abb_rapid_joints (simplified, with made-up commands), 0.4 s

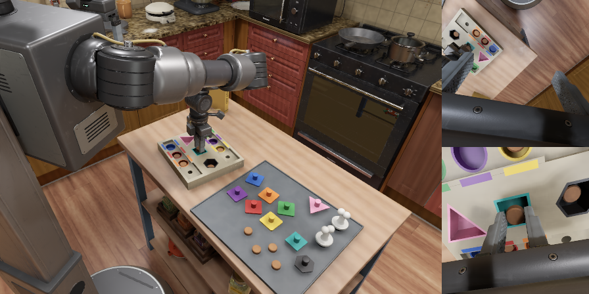R joints 74 25 -109 89 -64 -15 9, 487 -196 58, 0 0 -100, -58 -81 0, 26. L joints 136 5 -92 125 -61 37 -141, 315 15 490, 0 0 -100, 0 100 0, 110. Torso joints 914. Base. Camera -353 -615 832, 72 28 -64, 38 -92 2
T_ROB_R: MoveAbsJ [73.5,24.6,-109.0,89.4,-63.8,-14.6,9.3], v10, fine, tool0;
T_ROB_R: g_MoveTo 25.7;
T_ROB_L: MoveAbsJ [136.0,4.8,-92.4,125.0,-61.0,37.2,-140.8], v10, fine, tool0;
T_ROB_L: g_MoveTo 110.0;
Set_torso [913.8];
Set_base [0.0,0.0,0.0];

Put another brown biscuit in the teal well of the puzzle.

T_ROB_R: MoveAbsJ [72.8,24.4,-109.2,88.4,-63.0,-14.9,8.5], v20, fine, tool0;
T_ROB_R: g_MoveTo 23.7;
